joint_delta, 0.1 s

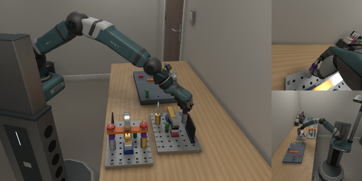R joints 93 51 70 17 30, 52 -753 95, 29 -16 -94, -44 -90 2, 7, tips 15 32 124, 16 63 125, 7 45 63. Torso joints 620. Base. Camera -759 -789 596, 84 27 -46, 29 -96 -2

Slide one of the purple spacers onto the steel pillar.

R500501500499500493t500501500i500499500m500500500 B500500500
